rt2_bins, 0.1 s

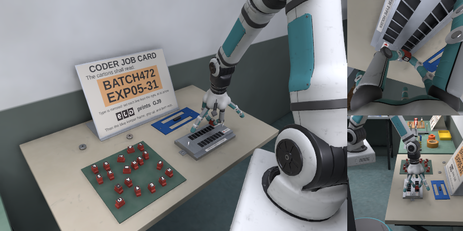R 347 -395 61, 2 -17 -99, 74 -66 13, 85, tips 0 -17 146, 112 -36 129, 11 13 148, -69 95 130, -112 -36 129. Camera 174 427 604, 33 -77 -55, -90 -43 6

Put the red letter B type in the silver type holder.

0 127 128 126 123 119 125 121 128 128 128 128 128 128 128 128 128 128 128 128 128 128 128
